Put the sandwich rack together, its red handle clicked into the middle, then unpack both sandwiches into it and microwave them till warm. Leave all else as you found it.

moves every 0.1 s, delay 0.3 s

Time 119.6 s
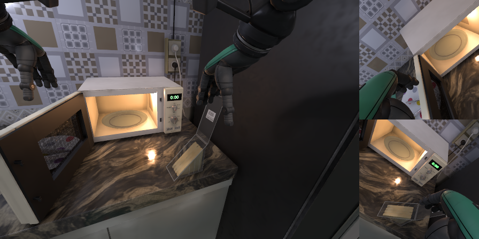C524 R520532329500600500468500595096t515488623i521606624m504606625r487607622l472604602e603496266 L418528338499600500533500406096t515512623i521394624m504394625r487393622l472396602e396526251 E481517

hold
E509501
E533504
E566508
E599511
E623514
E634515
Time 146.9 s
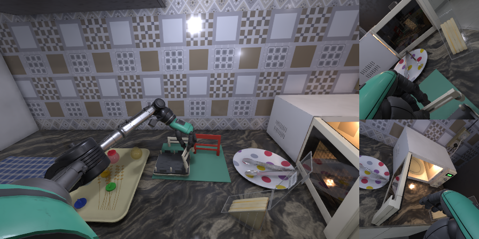C525 R599534282500600500556500583096t515488623i521606624m504606625r487607622l472604602e595493177 L504602387515599497405516526000t517464625i527451625m503449624r487449622l472451610e436567326 E534523

L502500504503493510500
L502500505504490512500
L502500505505489513500
L501502503505490513500
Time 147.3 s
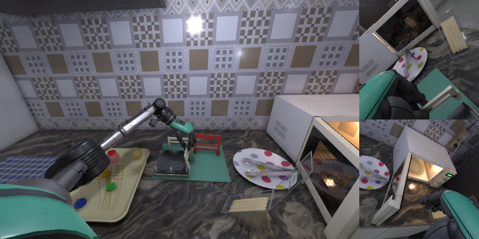C525 R599534282500600500556500583096t515488623i521606624m504606625r487607622l472604602e595493177 L504603387512599498404513524000t516463625i523448625m504449624r487451621l472451610e436567326 E534523

L502503501504492511500
L501502500503495506500
hold
L500500500
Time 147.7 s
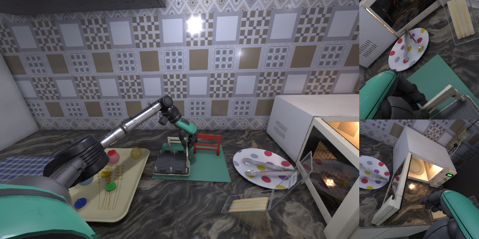C525 R599534282500600500556500583096t515488623i521606624m504606625r487607622l472604602e595493177 L504603390493600504401493509000t516463625i523448626m504449624r487451621l472451610e436564326 E534523

hold
L500499500
L500498499498504499500
L500498499495507498500
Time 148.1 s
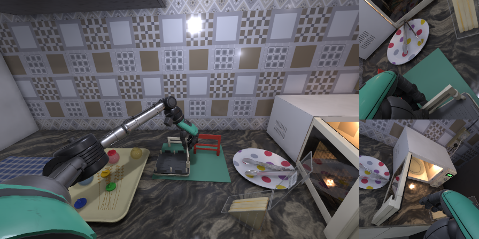C525 R599534282500600500556500583096t515488623i521606624m504606625r487607622l472604602e595493177 L504604390488599507401487504000t516463625i523448626m504449624r487451621l472451610e436564326 E534523

L500498499494508498500t498470486m501507496
L500498499495508498500
L500499499497505499500
hold
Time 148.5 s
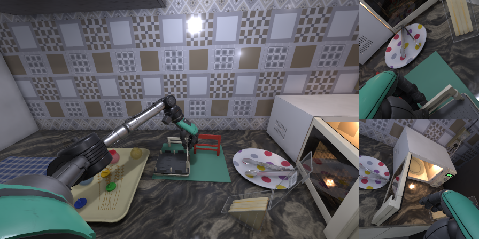C525 R599534282500600500556500583096t515488623i521606624m504606625r487607622l472604602e595493177 L504604390490599503401490511000t516463625i523448626m504449624r487451621l472451610e438564327 E534523

hold
L500499500
L500500500
L500504500
L499507500
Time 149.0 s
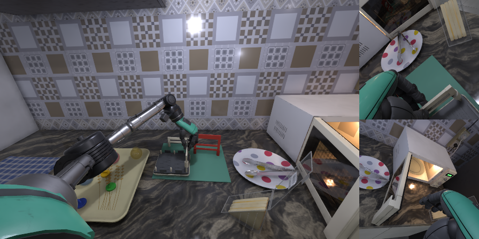C525 R599534282500600500556500583096t515488623i521606624m504606625r487607622l472604602e595493177 L504603389491600499402491518000t516463625i523448626m504449624r487451621l472451610e442563328 E534523

L499508500
L499507500
L500508500
L500509500
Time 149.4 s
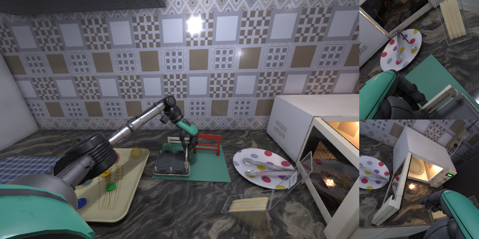C525 R599534282500600500556500583096t515488623i521606624m504606625r487607622l472604602e595493177 L504605389491600500402491518000t516463625i523448626m504449624r487451621l472451610e442564328 E534523

L500510500
L500509500e498500499
L500505500
hold
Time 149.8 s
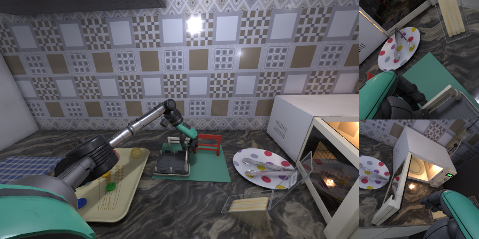C525 R599534282500600500556500583096t515488623i521606624m504606625r487607622l472604602e595493177 L504609389491600499402491518000t516463625i523448626m504449624r487451621l472451610e442565327 E534523

L500501500
hold
Lt498476490i497514494m501505497r501503499
Lt499492497i498504498m500502499r500501500
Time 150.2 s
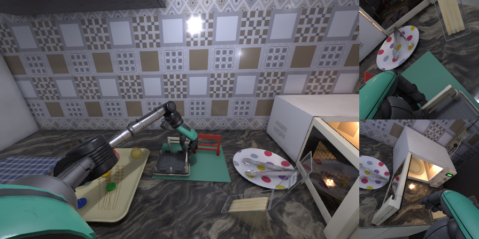C525 R599534282500600500556500583096t515488623i521606624m504606625r487607622l472604602e595493177 L504611389491600500402491518000t516463625i523448626m504449624r487451621l472451610e442565328 E534523

Lt500501500i500499500m500499500r500499500
Lt500501500i500499500l500498500
Lt500501500i501498500m500498500r500498500l500497500
Lt500502500i500498500m500497500r500497500l500496500
Lt500504499i500492500m500494500r500492500l500494500
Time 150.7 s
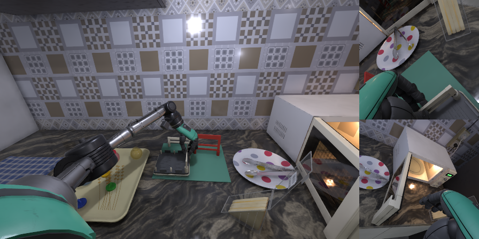C525 R599534282500600500556500583096t515488623i521606624m504606625r487607622l472604602e595493177 L504611389491600500402491518002t516465625i523447626m504448624r487450622l472451610e442565327 E534523

L500499500t499509499i499488500m500488501r500487500l500482500
Lt499507499r501490500l500485500
Lt499504500i498495500m500493501r500491500
hold
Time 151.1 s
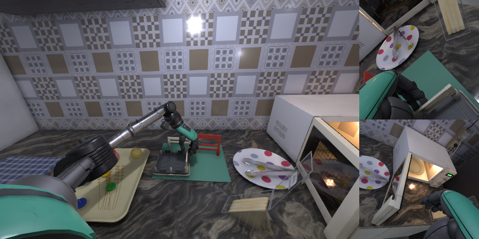C525 R599534282500600500556500583096t515488623i521606624m504606625r487607622l472604602e595493177 L504611389491600499402491518011t516468625i524441626m504443624r487444621l472445609e442565327 E534523

hold
Lt500499500m500499500
hold
hold
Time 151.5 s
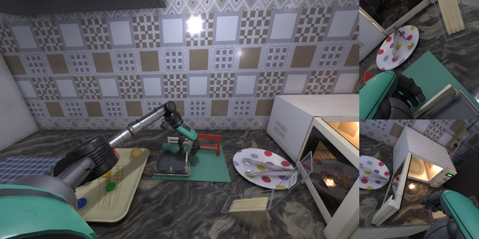C525 R599534282500600500556500583096t515488623i521606624m504606625r487607622l472604602e595493177 L504611389491600500402491518025t515473625i521434626m504434625r487433621l472432609e442565327 E534523

L500489500
L500478500500499500500
L499474505501494499500
L496478511501489498500
L495486516501485498500
L494495519502483498500
